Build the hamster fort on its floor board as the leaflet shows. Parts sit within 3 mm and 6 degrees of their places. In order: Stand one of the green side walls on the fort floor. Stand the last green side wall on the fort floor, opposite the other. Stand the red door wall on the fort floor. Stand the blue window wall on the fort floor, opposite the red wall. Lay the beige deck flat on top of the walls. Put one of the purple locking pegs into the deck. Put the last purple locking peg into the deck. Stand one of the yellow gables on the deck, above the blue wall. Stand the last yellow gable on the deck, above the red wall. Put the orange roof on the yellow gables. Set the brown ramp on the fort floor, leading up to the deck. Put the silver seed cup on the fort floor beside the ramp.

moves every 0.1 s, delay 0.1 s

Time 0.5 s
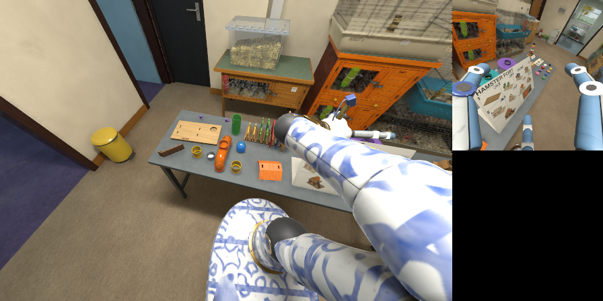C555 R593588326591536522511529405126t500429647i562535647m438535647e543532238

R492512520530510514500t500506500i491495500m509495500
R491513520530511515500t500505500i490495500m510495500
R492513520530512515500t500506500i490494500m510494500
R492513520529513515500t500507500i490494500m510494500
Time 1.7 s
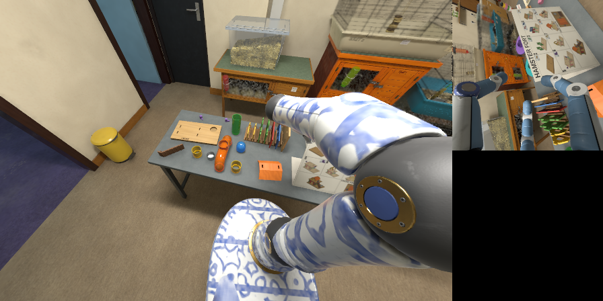C555 R582605352574560529435575511053t500458647i526515647m473515647e540530261

R492512520525518517500t500512500i495497500m505497500
R492513520524519517500t500513500
R492513520524520517500t500504499i493496498m507496498
R492513520524520517500t500513495i481489491m519489491
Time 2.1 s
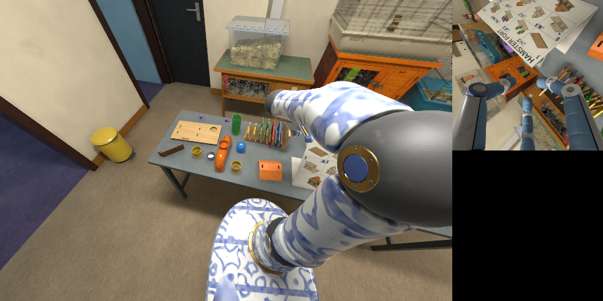C555 R578611360567567532429546553035t500472647i521512647m479512647e539530269

R492513520523520518500t500503500i500499500m500499500
R492513520522521519500t500508498i494496497m506496497
R491513520521521519500t500498502i510506504m490506504
R491512520521522518500
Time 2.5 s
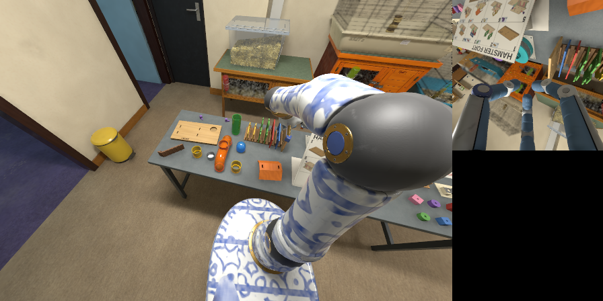C555 R574617369559573534444506583020t500479645i514508644m486508644e539531276

R492512520520522518500t500497502i507504503
R492513520520522519500m497502501
R493513520519523519500
R492513519518524519500
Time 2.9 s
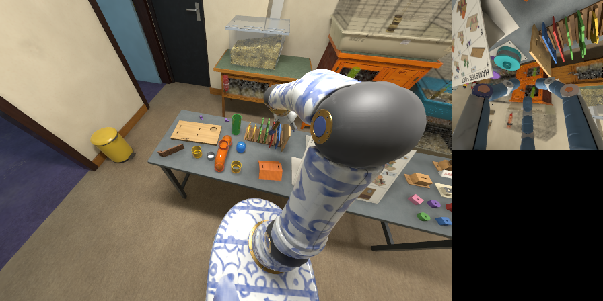C555 R570623378551578537478470593032t500476647i521512647m479512646e538533284

R492513520518524520500
R492513520517524520500
R492513520516524520500
R492513520515524520500
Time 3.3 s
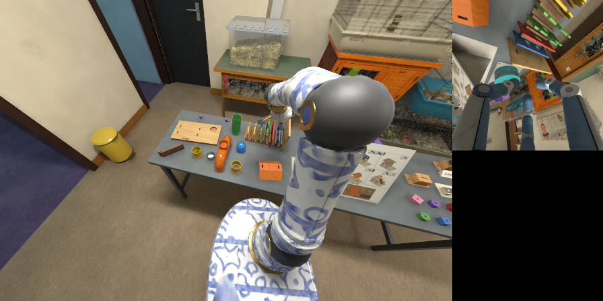C555 R566629386542582539523448582032t500476647i521512647m479512646e538536291

R492513520515525520500
R492513519514525520500
R492513520513525520500
R492512520512526521500
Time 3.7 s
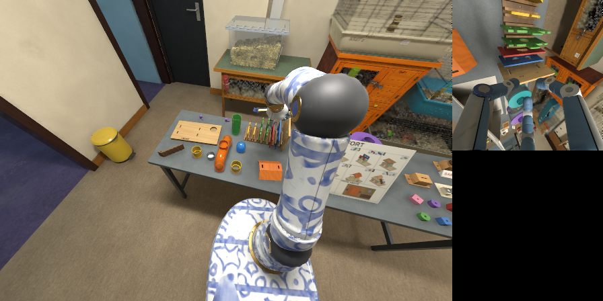C555 R563634395533585542565448554032t500476647i521512647m479512646e538539299

R492513520512526521500
R492513520511526521500
R492513519510526522500
R492513520509526522500
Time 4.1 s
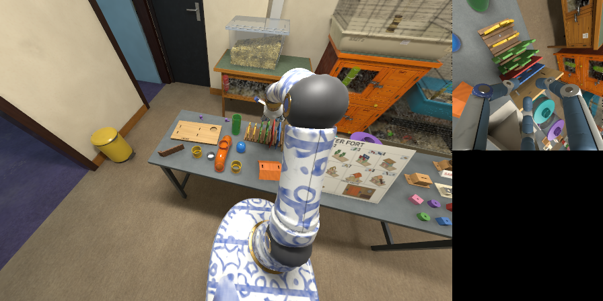C555 R559640404523587544593468515032t500476647i521512647m479512646e538544306

R492514520508526521500
R492517521508525521500
R495521519506520517500
R499526515503512510500
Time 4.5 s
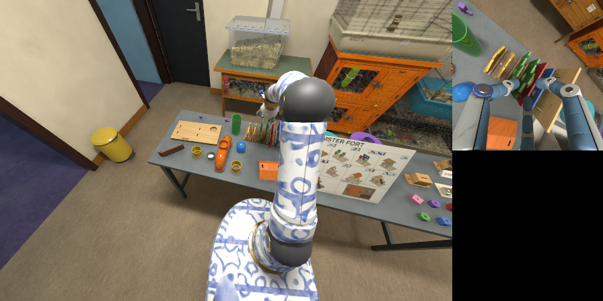C555 R556647412514588546597496478032t500476647i521512647m479512646e539550314

R500521509502505504500
R500510503
hold
hold
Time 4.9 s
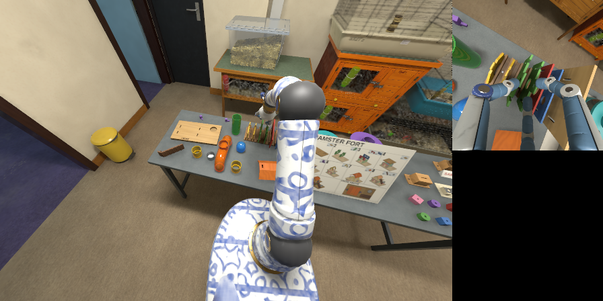C555 R556653415513587547596500473032t500476647i521512647m479512646e539553318

R500502501t500501500i499500500
R498512502500499501500t500505500i495498500m504498500
R496523503t500505500
R498530506t500505500i495497500m504498500
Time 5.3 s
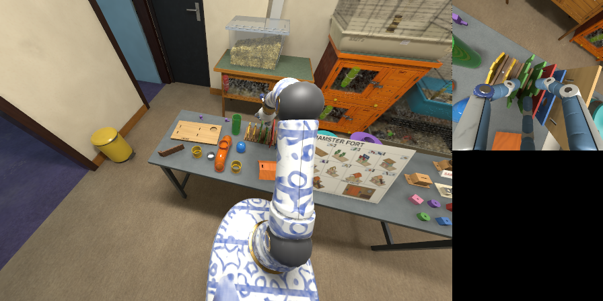C555 R555658415512587547597501474026t500479647i518511647m481511646e539555320

R500531508t500505500i495497500m504498500
R502527508t500505500i495497500m504498500
R502519506t500505500i495497500m504497500
R501510503t500505500i495497500m504497500
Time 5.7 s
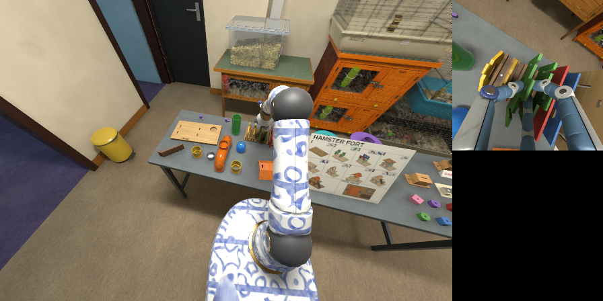C555 R555669418512588547597501474015t500485647i513508647m486509647e540562326

R500504501t500505500i495497500m504497500
R500500500t500501500i499499500m504498500
Rm505497500
Rm505497500
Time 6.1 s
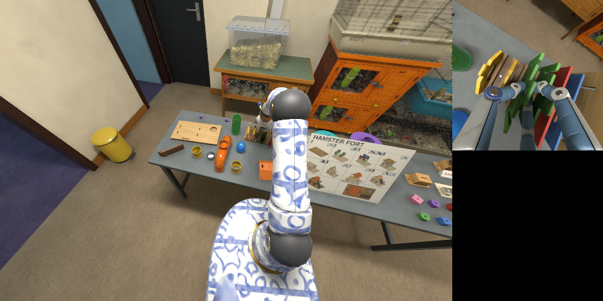C555 R555670419512587547597501474009t500487647i510507647m489507647e540563327

Rt500500499m505496499
Rm506496499
Rt500509496i491494495m509494494
Rt500521489i476486483m522486482
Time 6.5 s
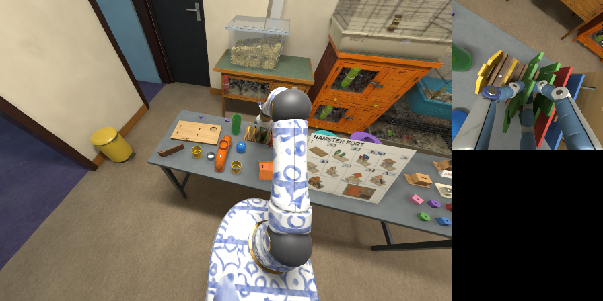C555 R555670419512587547597501474005t500486647i509505647m495505647e540563327

Rt500531480i466480469m531480468
Rt500532478i466480466m532479465
hold
hold
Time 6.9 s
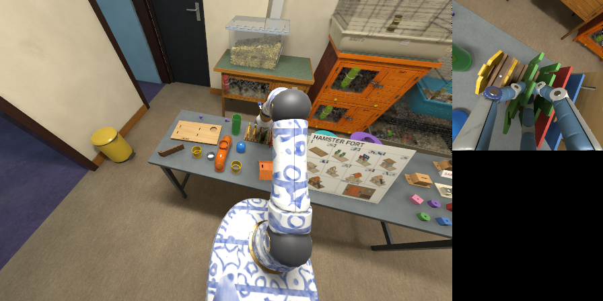C555 R555670419512587547597501474000t500489646i506504645m496504645e540563327

R500485500
R500469500m532479466
R500458499500499500500
R500453499
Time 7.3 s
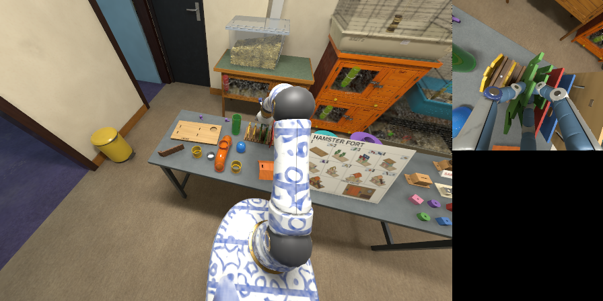C555 R555660419511587547597501475000t500489646i506505645m496505645e540558323

R499446499499497500500
R496441498499496500500
R485445495500496500500e502480477
R471453491500496500500e495481477
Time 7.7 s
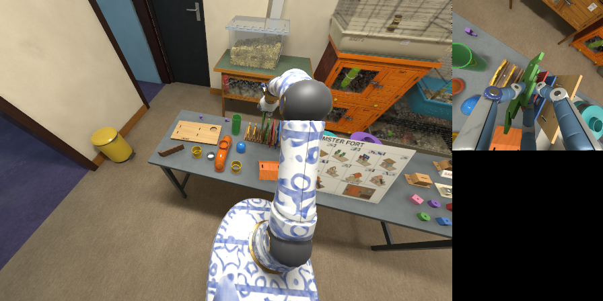C555 R552636418509587548598501480000t500489646i506505645m496505645e541549313

R456470487500495500500e485485480
R445486485500495501500
R441497484500496500500
R440501483499497500500
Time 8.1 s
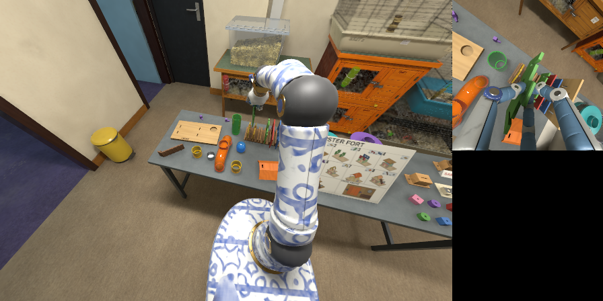C555 R531628412506587549599501486000t500489646i506505645m496505645e533543305

R441504483499497500500
R441507483500496501500
R442511483500496501500
R442515483500496500500
